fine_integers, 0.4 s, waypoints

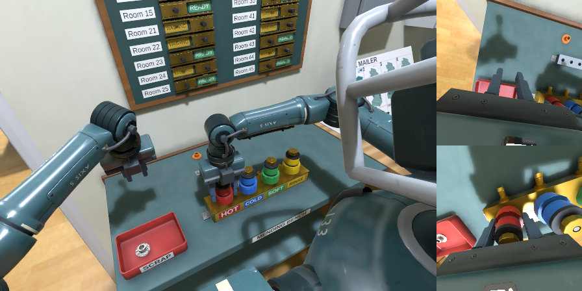R 417 87 64, -2 1 -100, -5 -100 -1, 53. L 494 293 162, 37 2 -93, 6 -100 0, 29. Base. Camera 7 243 552, 76 -28 -59, -39 -92 -7
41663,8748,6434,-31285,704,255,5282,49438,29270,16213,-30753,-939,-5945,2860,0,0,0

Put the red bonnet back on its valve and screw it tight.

41605,8665,6425,-28439,13280,358,4489,49433,29269,16217,-30760,-942,-5949,2860,-4,2,0
